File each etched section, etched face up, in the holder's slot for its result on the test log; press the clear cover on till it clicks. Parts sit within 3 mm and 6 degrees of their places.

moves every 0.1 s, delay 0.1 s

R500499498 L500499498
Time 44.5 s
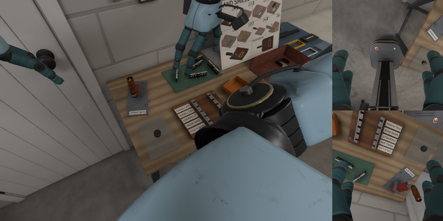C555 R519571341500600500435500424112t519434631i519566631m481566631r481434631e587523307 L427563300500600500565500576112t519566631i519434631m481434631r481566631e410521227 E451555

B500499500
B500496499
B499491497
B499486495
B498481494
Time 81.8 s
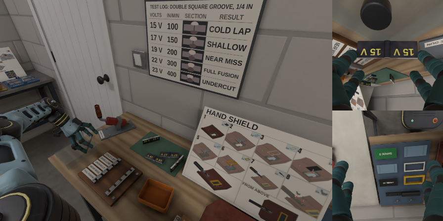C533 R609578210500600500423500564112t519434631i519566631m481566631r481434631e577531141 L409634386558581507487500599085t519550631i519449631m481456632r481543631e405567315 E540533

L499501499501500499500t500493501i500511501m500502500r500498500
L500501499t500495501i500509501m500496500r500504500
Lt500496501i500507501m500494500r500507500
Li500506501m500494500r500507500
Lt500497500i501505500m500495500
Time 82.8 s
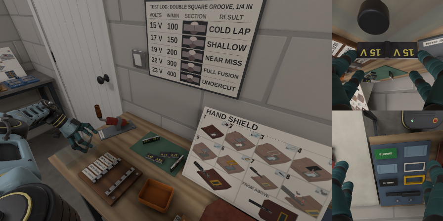C533 R609578210500600500423500564112t519434631i519566631m481566631r481434631e577531141 L409635387559580508487499599085t519550631i519448631m481455632r481542632e405567315 E540533

L498501499t500496501i501507501m500499500r500502500
L498500499t500497501i501506501m500497500r500504500
L499500499i501505501m500496500r500504500
Lt500498501i501505501m500496500r500504500
Li501505501r500502500
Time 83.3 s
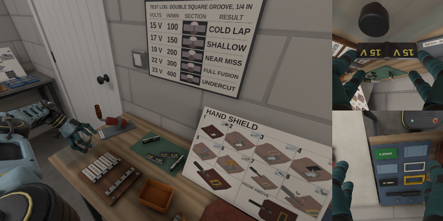C533 R609578210500600500423500564112t519434631i519566631m481566631r481434631e577531141 L408635387559580508487499599086t519550631i519448631m481454632r481544632e405567316 E540533

Lt500494500i501510501m500503500r500497500
Lt500490500i501516501m500510500r500490500
Lt500492500i500513501m500509500r500492500
L500500499t500498500i500504500m500499500r500501500
Lt500502501i500498500m500492500r500508500
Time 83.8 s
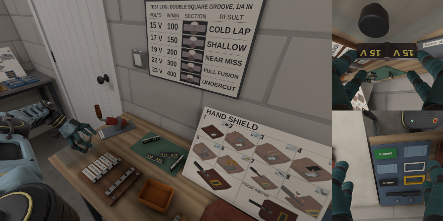C533 R609578210500600500423500564112t519434631i519566631m481566631r481434631e577531141 L408635387559580508487499599085t519550631i519448631m481460632r481538632e406567316 E540533

Lt500504501i500496500m500489500r500510500
Lt500506500i500494500m500490500r500510500
L501500499t500509500i500492501m500488500r500515500
Lt500506499i500495500m500490499
Lt500503500r500509499
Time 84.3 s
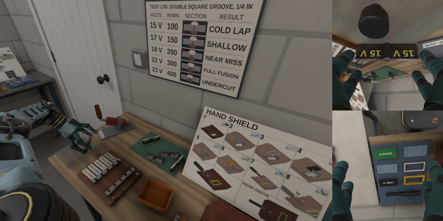C533 R609578210500600500423500564112t519434631i519566631m481566631r481434631e577531141 L408635387559580508487499599102t519559631i519441631m481445632r481554632e406567316 E540533

L500499499m500496499
hold
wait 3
L500497499
L500495499
L500490499
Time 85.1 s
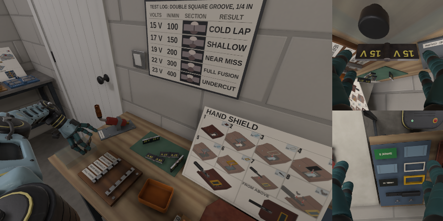C533 R609578210500600500423500564112t519434631i519566631m481566631r481434631e577531141 L408635387559580508487499599104t519560631i519440631m481440631r481560631e405567316 E540533

L501486499499501501500
L503482498497501509500
L506481499496501520500e485493482
L506483500496500531500e484491482
L506487501497500538500
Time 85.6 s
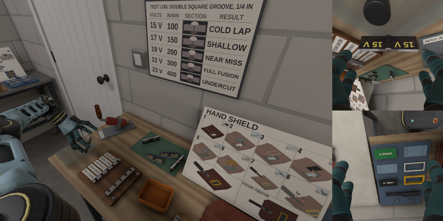C533 R609578210500600500423500564112t519434631i519566631m481566631r481434631e577531141 L409630386550586504488502599104t519560631i519440631m481440631r481560631e402566311 E540533

L506492502497500541500
L506497502497500539500
L505499502498500529500
hold
L501500500
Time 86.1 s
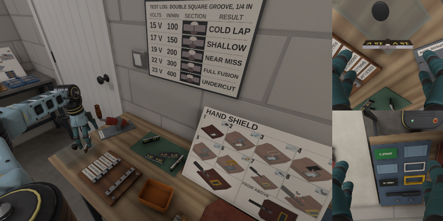C533 R609578210500600500423500564112t519434631i519566631m481566631r481434631e577531141 L409628387504600500487500599104t519560631i519440631m481440631r481560631e401563311 E540533

hold
hold
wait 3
L500500498
hold
hold
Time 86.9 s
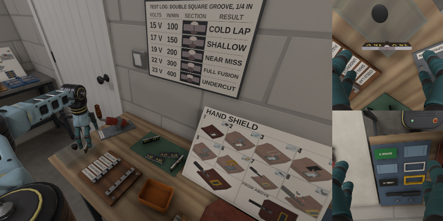C533 R609578210500600500423500564112t519434631i519566631m481566631r481434631e577531141 L410628387501600500487500599104t519560631i519440631m481440631r481560631e402563311 E540533

hold
L500499499500505500500t500495500i500507500m500506500r500494500
L499498499500511501500t500489500i500513500m500512500r500488500
L498497499500521501500t500489500i500513500m500512500r500488500
L497496498500528500500t500489500i500512500m500511500r500489500
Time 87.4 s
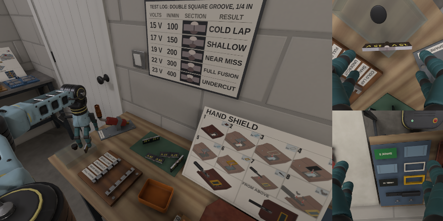C533 R609578210500600500423500564112t519434631i519566631m481566631r481434631e577531141 L409628387500600500497500600085t519551631i519450631m481449631r481551631e402563311 E540533

L496496498500534500500t500489500i500512500m500511500r500489500
L496496498500537500500t500489500i500512500m500511500r500489500
L496498498500538500500t500489500i500512500m500511500r500489500
L497500499500538500500t500489500i500512500m500512500r500489500
L497503499500538500500t500488500i500512500m500512500r500488500
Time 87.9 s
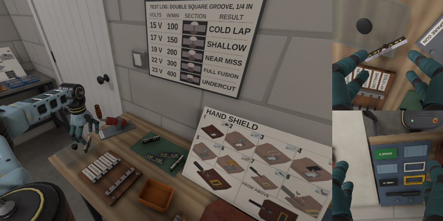C533 R609578210500600500423500564112t519434631i519566631m481566631r481434631e577531141 L408628386500600500544500590051t519534632i519466631m481465631r481536631e401563311 E540533

L498504499500539500500t500488500i500512500m500512500r500488500
L498505499501539500500t500488500i500512500m500512500r500488500
L498505498501539500500t500494500i500505500m500506500r500489500
L497505498501539500500t500495500i500505500m500506500r500494500
L497504498500538500500t500497499i500503499m500504499r500497499e499503499
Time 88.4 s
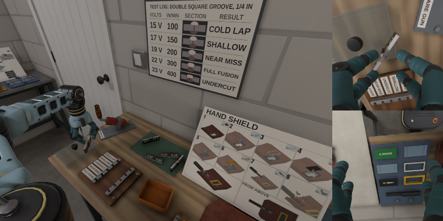C533 R609578210500600500423500564112t519434631i519566631m481566631r481434631e577531141 L407630386500600500584500555024t519520632i519479631m481478631r481520631e401563311 E540533

L497503499500535500500t500493498i500509498m500509498r500493498
L497503499500530500500t500499500i500502500m500502500r500498500
L497503499501523500500
L497503498501517500500r500502501
L497502498
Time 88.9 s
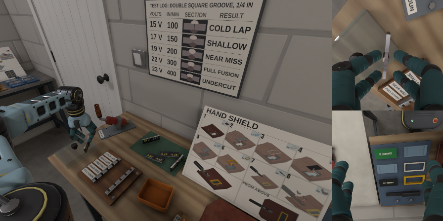C533 R609577210500600500423500564112t519434631i519566631m481566631r481434631e577531141 L406630386500600500598500518018t519517631i519483631m481483631r481517631e401563311 E540533

L498501498500505500500t500501500
Li500499500
hold
hold
L501506499t500494500i500505500m500505500r500495500
L501513500i500505500
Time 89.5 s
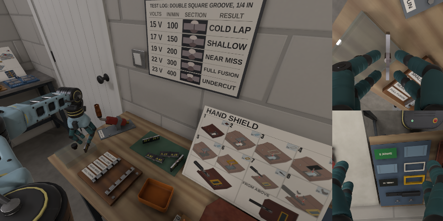C533 R609578210500600500423500564112t519434631i519566631m481566631r481434631e577531141 L405631386500600500599500514019t519518631i519482631m481482631r481518631e401563311 E540533

L500516500t500494500m500505500r500494500
L500514500t500494500i500505500m500505500r500494500
L500509499t500494500i500505500m500505500r500494500
L500505499500500500500t500494500m500505500r500494500
Lt500500499i500499500m500501500r500494500
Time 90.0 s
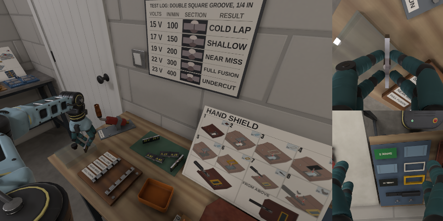C533 R609577210500600500423500564112t519434631i519566631m481566631r481434631e577531141 L405636386500600500599500514004t519509632i519489631m481489632r481510631e402563312 E540533

Lt500496498i500505498m500506498r500495498
Lt500492496i500512495m500512494r500490495
Lt500489495i500518492m500518491r500485491
Lt500489495
L501499498r500485492
L506495495
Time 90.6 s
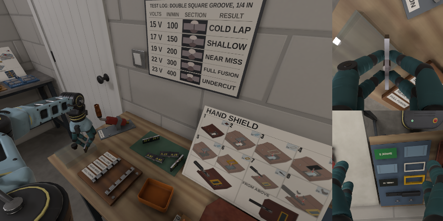C533 R609578210500600500423500564112t519434631i519566631m481566631r481434631e577531141 L405637386500600500599500514001t519507631i519490631m481490631r481508631e402563312 E540533

L514492491500498500500
L530491482501490500500
Re501500500 L546492474503480501500e487499481
L560495465504469501500e487498481
L570496460505462502500e490499485
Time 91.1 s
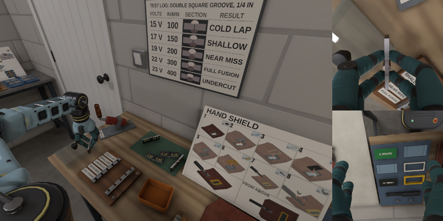C533 R609578210500600500423500564112t519434631i519566631m481566631r481434631e577531141 L415635381499600502597501526001t519507631i519490631m481490631r481508631e398562306 E540533

L575498457504458502500e496499494
L575499457504457502500e501500503
L568500461503460502500e506501510
L560502466503466502500e509502515
L546504473502477501500
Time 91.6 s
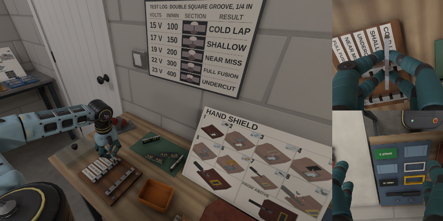C533 R609578210500600500423500564112t519434631i519566631m481566631r481434631e577531141 L442635366493600506569501572001t519507631i519490631m481490631r481508631e398563307 E540533

L534506480
L520505488
hold
hold
hold
